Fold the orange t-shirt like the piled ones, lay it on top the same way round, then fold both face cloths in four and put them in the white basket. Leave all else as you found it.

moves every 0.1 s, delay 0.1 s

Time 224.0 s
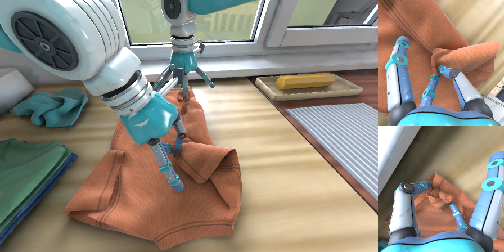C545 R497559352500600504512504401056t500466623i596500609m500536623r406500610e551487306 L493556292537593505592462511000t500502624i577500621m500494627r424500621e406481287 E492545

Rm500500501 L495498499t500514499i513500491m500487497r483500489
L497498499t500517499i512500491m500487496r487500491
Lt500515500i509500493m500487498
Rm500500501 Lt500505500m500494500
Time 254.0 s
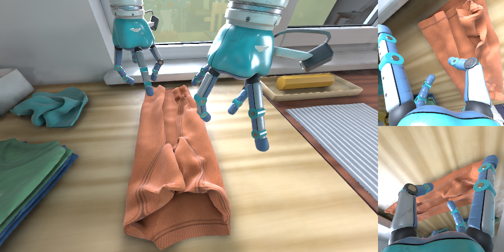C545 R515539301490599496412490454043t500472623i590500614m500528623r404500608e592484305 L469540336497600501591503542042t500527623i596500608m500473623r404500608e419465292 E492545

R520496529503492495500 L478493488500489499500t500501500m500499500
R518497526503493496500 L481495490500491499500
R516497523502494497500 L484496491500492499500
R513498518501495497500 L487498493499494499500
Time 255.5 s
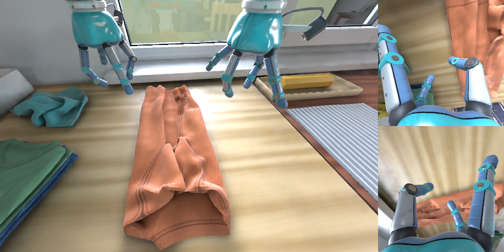C545 R528537318500600500420500440043t500472623i590500614m500528623r404500608e598478304 L457537330500600500580500560044t500528623i596500608m500472623r404500608e403461287 E492545

Re500505502 L500498500e499505500
Re500506502 L500497500e498506500
Re500507502 Le498506500
Re500508503 Le498507500
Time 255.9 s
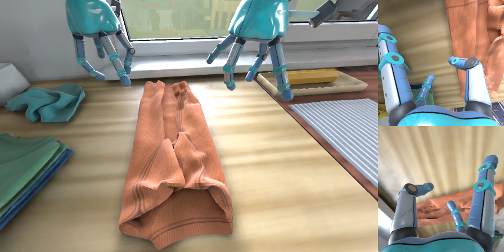C545 R527532318500600500420500440043t500472623i590500614m500528623r404500608e599475305 L457532330500600500580500560044t500528623i596500608m500472623r404500608e402458287 E492545

Re500509503 Le498509500
Re500510503 Le497510500
R500497500e500509503 L500497500e498509500
Re500511503 Le498510500
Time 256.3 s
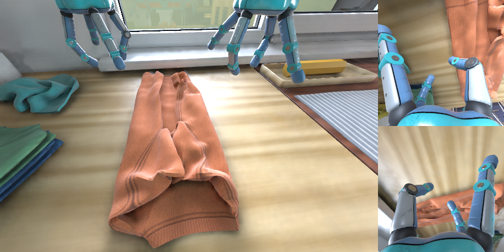C545 R527524318500600500420500440043t500472623i590500614m500528623r404500608e599471306 L457524329500600500580500560044t500528623i596500608m500472623r404500608e401453287 E492545

Re499511503 Le498511500
Re499510503 Le498510500
Re499509503 Le499510500
R500499500e499510504 Le499511501
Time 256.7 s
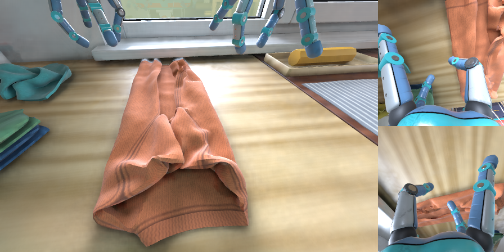C545 R527515318500600500420500440043t500472623i590500614m500528623r404500608e599466307 L457515329500600500580500560044t500528623i596500608m500472623r404500608e400448286 E492545

R500499500e499512504 L501498500e498512501
Re499512504 Le499512501
Re498510504 Le499511501
R500499499e498509503 L500499499e499509501
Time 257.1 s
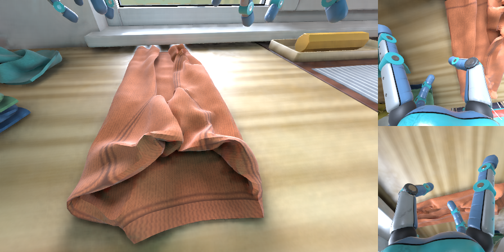C545 R527505317500600500420500440043t500472623i590500614m500528623r404500608e599461308 L457505329500600500580500560044t500528623i596500608m500472623r404500608e399443286 E492545

R500499499500500499500e498507502 Le500508501
R500500499e499505502 Le500506501
Re499505502
L500500500
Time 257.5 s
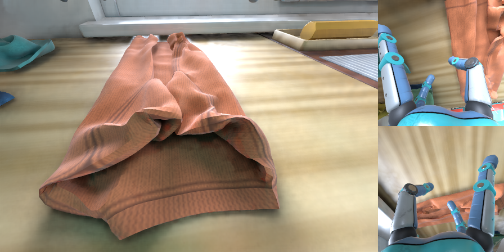C545 R527499317500600500420500440043t500472623i590500614m500528623r404500608e598458309 L457499329500600500580500560044t500528623i596500608m500472623r404500608e398441287 E492545

hold
L500498499
hold
hold
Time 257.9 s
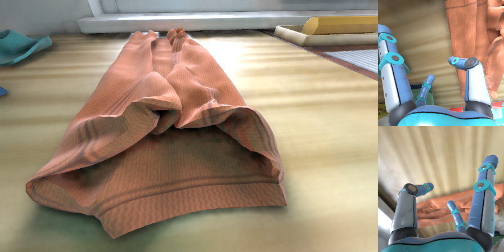C545 R528497317500600500420500440043t500472623i590500614m500528623r404500608e598457310 L457497329500600501580499560044t500528623i596500608m500472623r404500608e398440286 E492545

hold
R502498500 L502499502500497500500
R504498500 L505499505500495500500
R506498500 L507499508500492500500
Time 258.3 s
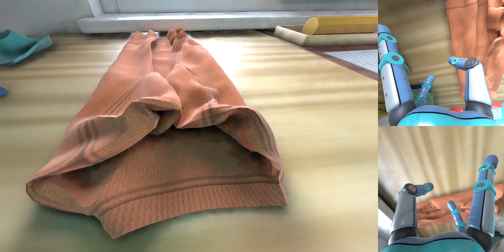C545 R528498317500600500420500440043t500472623i590500614m500528623r404500608e598457309 L457498329500600500579500561044t500528623i596500608m500472623r404500608e399440287 E492545

R507497499 L509499510500490500500
R509496499 L510500512500488501500
R511495499 L512501513500487501500t500499500m500501500
R511495500 L512501514500486500500
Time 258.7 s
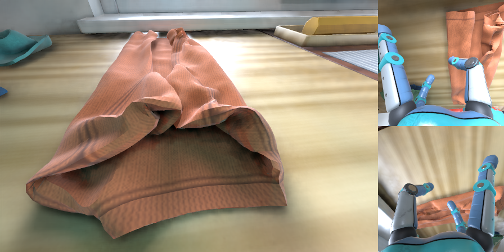C545 R531497317500600500420500440043t500472623i590500614m500528623r404500608e601456308 L461498334500600500569500572044t500528623i596500608m500472623r404500608e404441289 E492545

R511496500 L512501514501485500500m500502499
R512496500 L511502514501485500500m500501500
R512495499500500501500 L512502514500486500500t500499500m500502500
R512495499 L511502514500486500500m500501500
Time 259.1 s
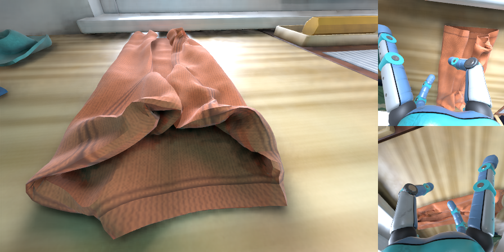C545 R536495318500600500420500440043t500472623i590500614m500528623r404500608e606456306 L466499340500600500552500585041t500527623i596500608m500473623r404500608e412442292 E492545

R512495499 L510502514501486500500
R513495500 L510503514500485500500
R513495500 L510505514499485501500
R514495500 L510507513499486501500
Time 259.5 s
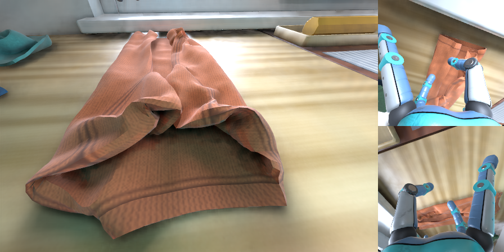C545 R541494318499600500420499440043t500472623i590500614m500528623r404500608e611455303 L471501347500600499532501595040t500527623i596500608m500474623r404500608e421444295 E492545

R514495500 L509509512499486500500
R514494499 L509510512499485500500
R514494499 L509511513499486500500t500499500m500501500
R513495500 L508510512499488500500
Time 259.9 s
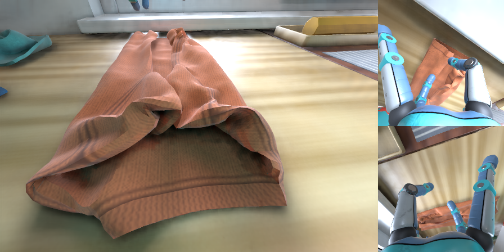C545 R547492318499600500420499440043t500472623i590500614m500528623r404500608e616454299 L475505353500600497511503599040t500527623i596500608m500474623r404500608e431449297 E492545

R510496500 L506509509499489500500
R508496499 L505507507500491501500
R506497499 L504505505500494501500
R504498499 L502502502500497500500m500499500
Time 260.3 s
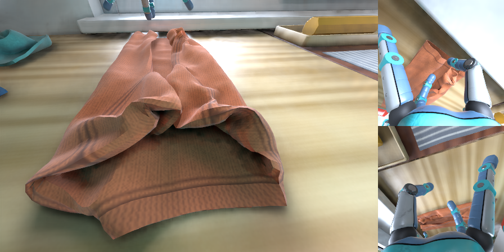C545 R552490318499600500420499440043t500472623i590500614m500528623r404500608e619453296 L478509357500600495494505600038t500526623i596500608m500475623r404500608e442455297 E492545

hold
hold
hold
L500500499m500501500
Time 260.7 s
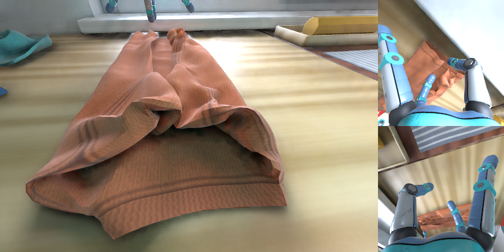C545 R553490318499600500420499440043t500472623i590500614m500528623r404500608e620453295 L478510358501600494491506599039t500526623i596500608m500474623r404500608e444456296 E492545

L500502499t500499500
R500498500 L500505499500499500500
L500507498
L500508498m500501500
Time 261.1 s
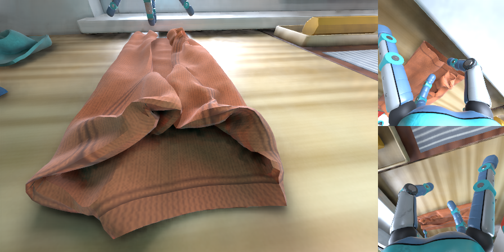C545 R553490318499600500420499440043t500472623i590500614m500528623r404500608e620453295 L478512358501600494490506599037t500525623i596500608m500475623r404500608e444457297 E492545

L500509498500499500500t500499500
L500509498t500496498i499500501m500506498r501500501
L500508498500499500500t500499500i499500500m500501500r499500500
L499505499
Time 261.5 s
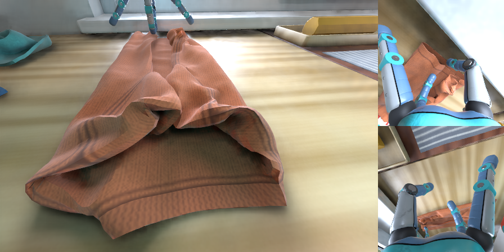C545 R553490318499600500420499440043t500472623i590500614m500528623r404500608e620453295 L478517357501600494489506599032t500523622i596500609m500478622r404500609e443459297 E492545

L500503499i501500499
L500501499i502500498
Li502500498
Li503500497
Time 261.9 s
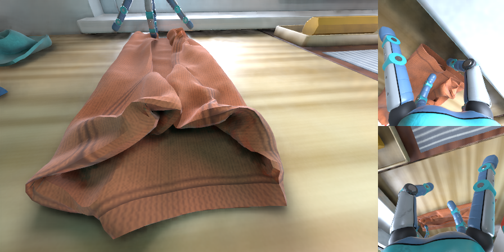C545 R553490318499600500420499440043t500472623i590500614m500528623r404500608e620453295 L478519357501600494489506599034t500524623i593500611m500477623r405500609e442460297 E492545

hold
Li503500497
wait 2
L500499499
L500500499
L500501499
L500502499
